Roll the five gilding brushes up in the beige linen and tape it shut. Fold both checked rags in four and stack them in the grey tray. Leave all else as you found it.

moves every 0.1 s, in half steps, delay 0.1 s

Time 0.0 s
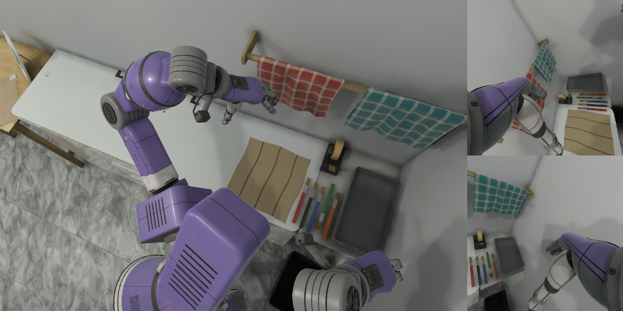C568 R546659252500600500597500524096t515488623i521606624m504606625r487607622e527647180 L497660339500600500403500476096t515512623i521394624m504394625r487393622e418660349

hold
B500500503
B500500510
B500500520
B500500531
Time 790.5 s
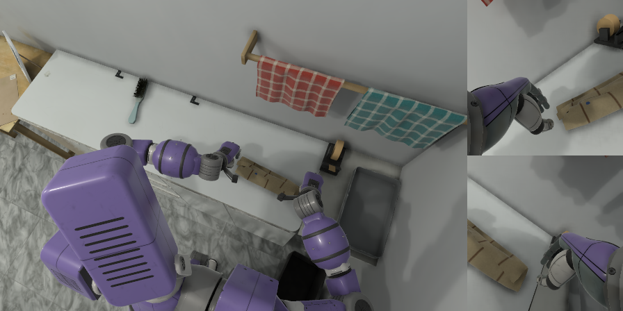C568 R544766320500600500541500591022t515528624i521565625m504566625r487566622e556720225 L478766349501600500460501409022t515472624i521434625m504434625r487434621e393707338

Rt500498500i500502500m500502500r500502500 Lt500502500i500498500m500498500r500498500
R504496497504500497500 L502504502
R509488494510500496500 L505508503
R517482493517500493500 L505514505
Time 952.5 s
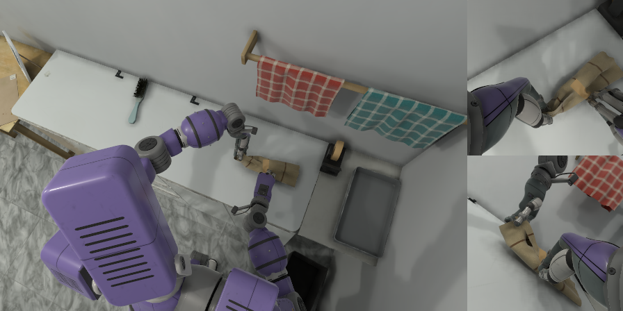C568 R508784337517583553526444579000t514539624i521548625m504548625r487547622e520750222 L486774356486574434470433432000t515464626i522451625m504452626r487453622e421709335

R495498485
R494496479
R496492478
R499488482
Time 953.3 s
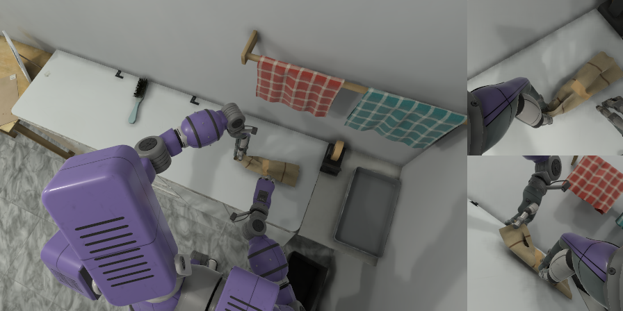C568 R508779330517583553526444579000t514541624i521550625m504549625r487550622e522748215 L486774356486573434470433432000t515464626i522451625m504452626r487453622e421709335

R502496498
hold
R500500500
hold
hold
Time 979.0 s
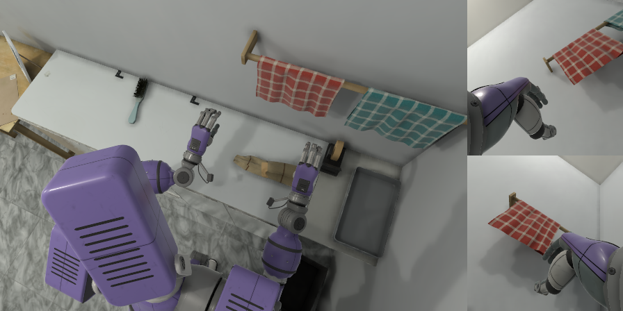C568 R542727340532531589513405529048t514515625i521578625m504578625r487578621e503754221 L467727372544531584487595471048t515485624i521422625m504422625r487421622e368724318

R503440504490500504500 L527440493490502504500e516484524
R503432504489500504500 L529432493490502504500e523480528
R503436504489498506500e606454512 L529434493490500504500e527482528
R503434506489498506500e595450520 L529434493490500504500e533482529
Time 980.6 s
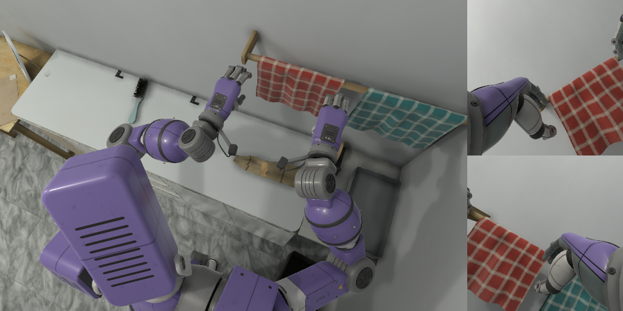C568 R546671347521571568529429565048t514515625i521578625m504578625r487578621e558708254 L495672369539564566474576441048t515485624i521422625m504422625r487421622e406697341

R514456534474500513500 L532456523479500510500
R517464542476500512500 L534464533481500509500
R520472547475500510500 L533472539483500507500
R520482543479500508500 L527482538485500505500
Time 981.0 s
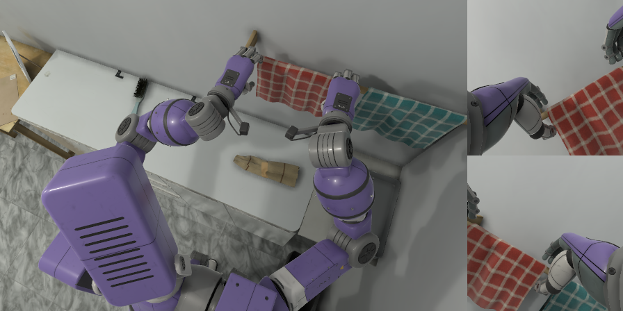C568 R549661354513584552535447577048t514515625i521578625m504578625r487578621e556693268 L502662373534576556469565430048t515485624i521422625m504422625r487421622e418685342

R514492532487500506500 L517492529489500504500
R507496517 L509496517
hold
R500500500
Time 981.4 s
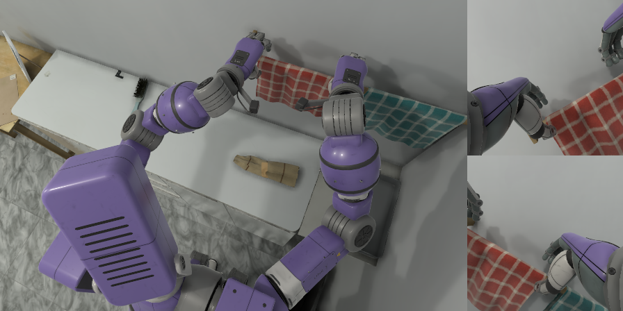C568 R552659361509590542537458583048t514515625i521578625m504578625r487578621e553684275 L506660379531582548467557425048t515485624i521422625m504422625r487421622e423680341

hold
L500502502
hold
R502502502t501505500i500495500m500495500r500495500 L500502502t500495500i500505500m500505500r500505500
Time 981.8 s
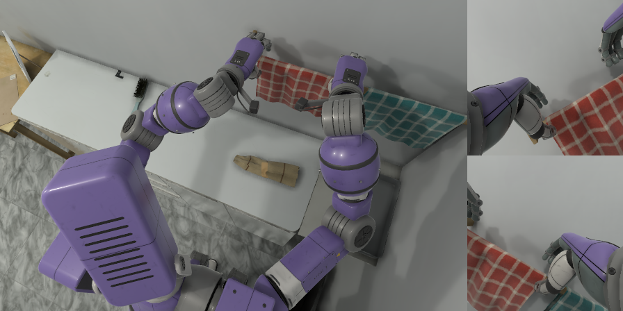C568 R552659361509590542537457583048t514515625i521578625m504578625r487578621e553684275 L506660379531582549467557425048t515485624i521422625m504422625r487421622e423680341

R503508504 L503506504
R503514506t500501500i500499500m500499500 L503512508t500498500i500501500m500499500
R504520510t500506499i500498500m500499500 L506518511t500494499i500502500m501500500
R504522511498500500500t500502500m500499500 L509520515t500499500m500501500
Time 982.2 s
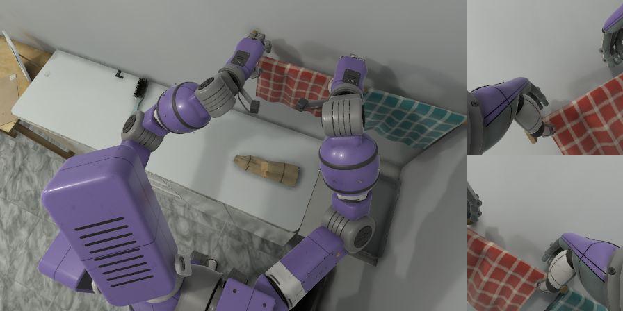C568 R552661361509590542537457583041t515519625i521575625m504575625r487574621e553686275 L507662380531582549467557425041t515481624i521425625m504425625r487426622e423682341

R504524510t500504500i500497500 L508520513t500497500m500502500
R501520508t500499500i500499500 L506518511t500494499i500504499m500503500
R501516508 L506516509t500501500i501500500m500501500
R501508506 L503510506i500499500
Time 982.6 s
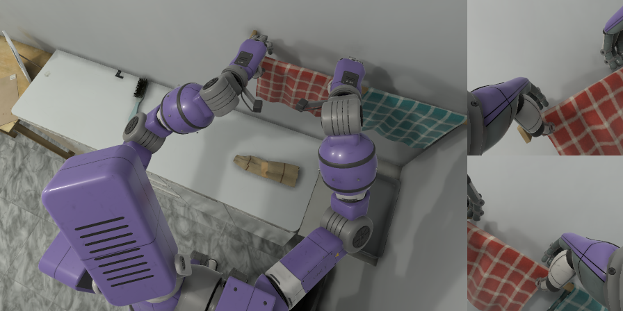C568 R553665364509591542537458583036t515522624i521572625m504573625r487574621e552688275 L509666383531582549467557425033t515475624i521429625m504427625r487426622e423684341

hold
hold
hold
R500502500t500505500i500495500m500495500r500496500 Lt500496500i500504500m500504500r500505500
hold
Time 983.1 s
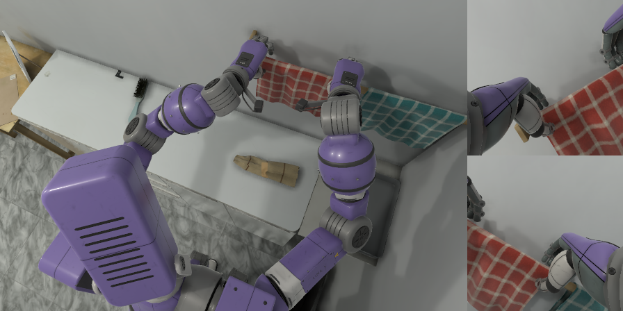C568 R553666364509591542537458583035t515522624i521571625m504572625r487573621e552689275 L509667383531582549467557425036t515479624i521428625m504428625r487427622e423685341

Ri500495500m500495500r500496500 Lt500496500i500504500m500504500r500505500
Rt500504500i500495500m500495500r500496500 Lt500496500i500504500m500504500r500505500
Rt500504500i500495500m500495500r500496500 Li500504500m500504500r500505500
Ri500494500m500495500r500496500 Lt500497500i500504500m500504500r500505500
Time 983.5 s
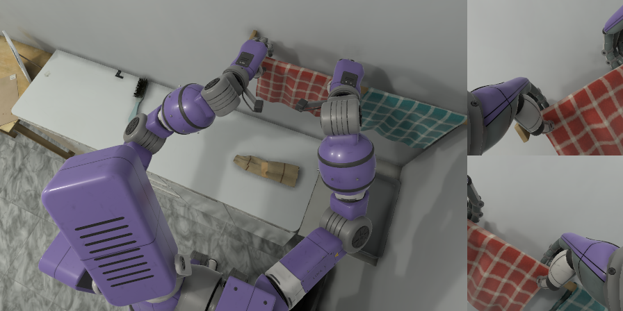C568 R553666364509590542537458583024t515527624i521565626m504566625r487568621e552689275 L509667383531582549467557425026t515474624i521433625m504433625r487433622e423685341

Rt500504500i500494500m500495500r500496500 Lt500496500i500504500m500504500r500505500
Rt500504500i500493499m500495500r500496500 Li500504500m500504500r500505500
Rt500504500i500492499m500494500r500496500 Lt500496500i500505500m500505500r500503500
R500502498t500505500i500496499m500493499r500496500 Lt500496500i500505500m500505500r501500500
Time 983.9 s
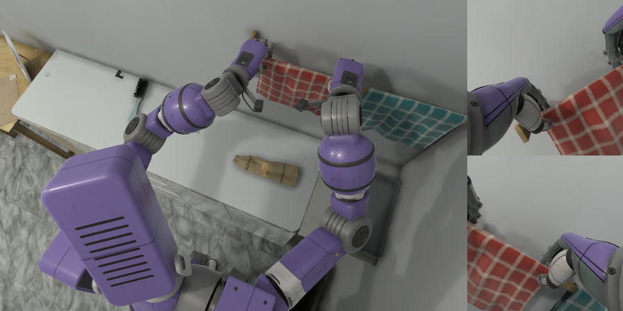C568 R553666364509590542537458583019t515529625i521563627m503563626r487562621e552689275 L509666384531582549467557425019t515471624i521437626m504436626r487438622e423684341

Rt500506500m501498499r500496500 Lt500495500i500506500m500506500
Rt500506498i499492498m501495498r500491500 Lt500494499i500507499m500502499
Rt501511496i499489497m501493497r500499500 Lt500495499i500505499m500504499r500502499
Rt501515495i499487496m500492497r501496499 Lt500490497i500508497m500506497
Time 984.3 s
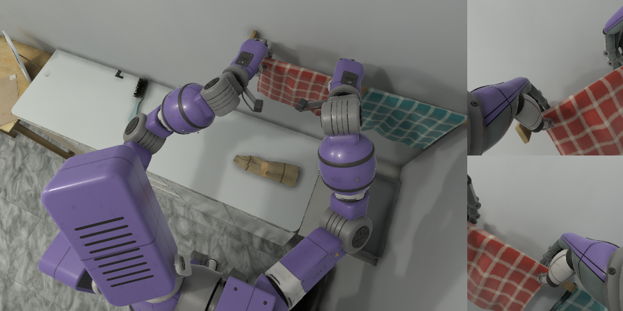C568 R553666364509590542537458583018t515530625i521562627m504562627r487560623e552689275 L509666384531581549467558425018t515470625i521438627m504437627r488438622e423684341

Rr501495498 Lt501486496i500511497m500507498
Rr501497499 Lt501485496
Rr500497499 Li499511497
Lm500507497
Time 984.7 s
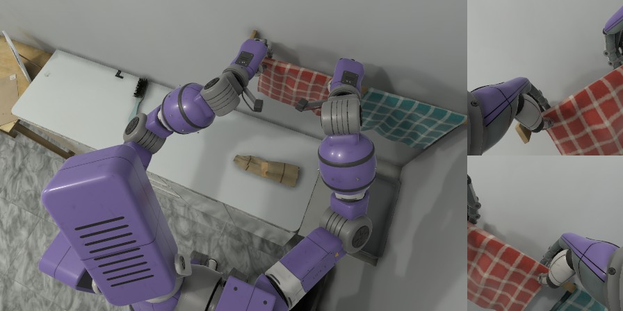C568 R553666364509590542537458583017t515530625i521562627m504562626r487560622e552689275 L509666384531581549467558425017t515469625i521438627m504437627r488439622e423684341

hold
hold
hold
hold
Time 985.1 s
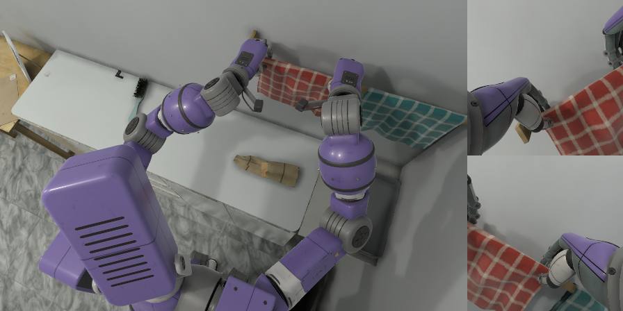C568 R553666364509590542537458583017t514530625i521562627m504562626r487560622e552689275 L509666384531581549467558425017t515469625i521438627m504437627r488439622e423684341

hold
hold
hold
hold
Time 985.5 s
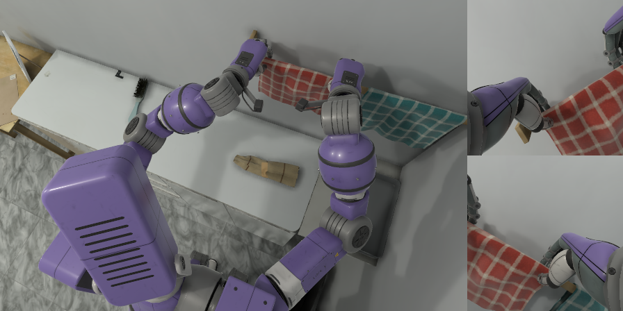C568 R553666364509590542537458583017t514531624i521562627m504562626r487560622e552689275 L509666384531581549467558425017t515469625i521438627m504437626r488439622e423684341

hold
hold
hold
hold
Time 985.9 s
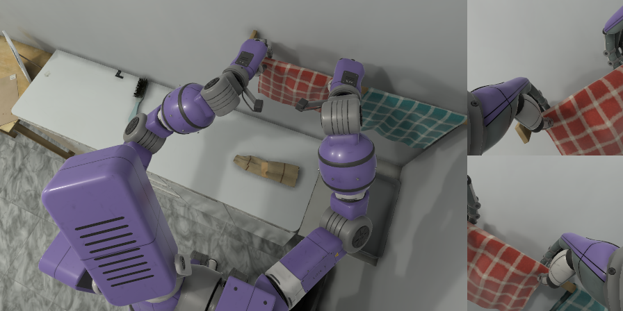C568 R553666364509590542537458583016t515531624i521562627m504562626r487560622e552689275 L509666384531581549467558425017t515469625i521438627m504437626r488439622e423684341

hold
hold
hold
hold
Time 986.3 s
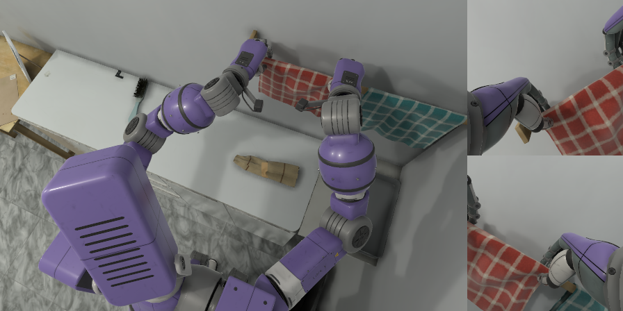C568 R553666364509590542537458583016t515531624i521562627m504562626r487560622e552689275 L509666384531581549467558425017t515469625i521438627m504437626r488439622e423684341

hold
hold
hold
hold
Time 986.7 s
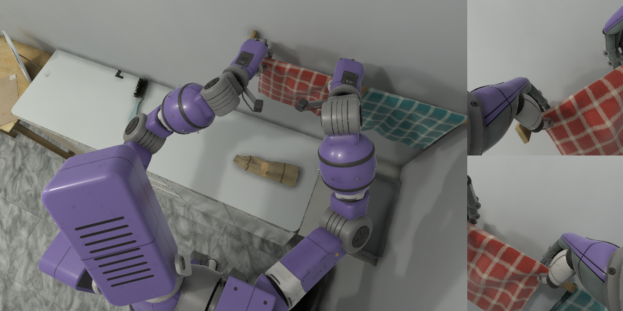C568 R553666364509590542537458583016t515531624i521562626m504562626r487560622e552689275 L509666384531581549467558425017t515469625i521438627m504437626r488439622e423684341

hold
hold
hold
hold
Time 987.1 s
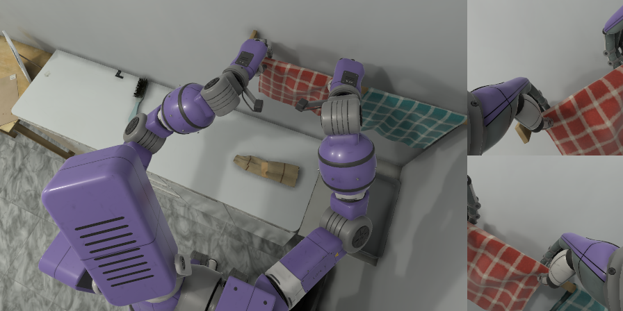C568 R553666364509590542537458583016t515531624i521562626m504562626r487560622e552689275 L509666384531581549467558425017t515469625i521438627m504437626r488439622e423684341

hold
hold
hold
hold
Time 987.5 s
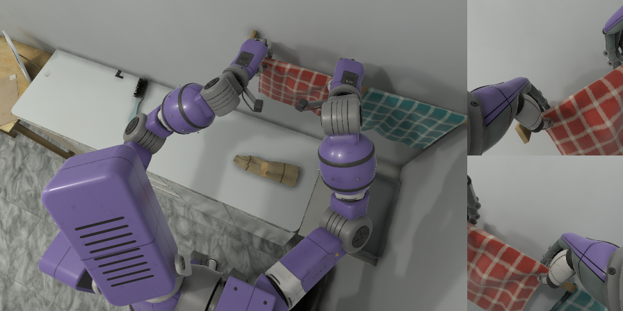C568 R553666364509590542537458583016t515531624i521562626m504562626r487560622e552689275 L509666384531581549467558425017t515469625i521438627m504437626r488439622e423684341

hold
hold
hold
hold
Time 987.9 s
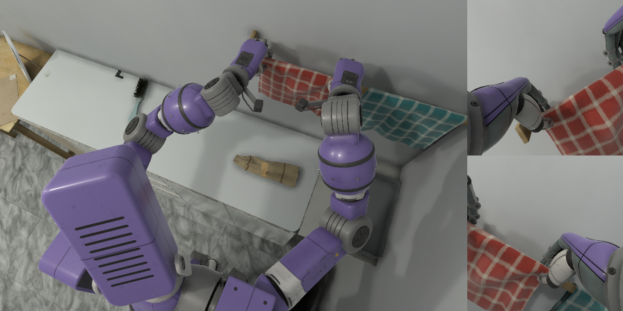C568 R553666364509590542537458583016t515531624i521562626m504562626r487560622e552689275 L509666384531581549467558425017t515469625i521438627m504437626r488439622e423684341

hold
hold
hold
hold
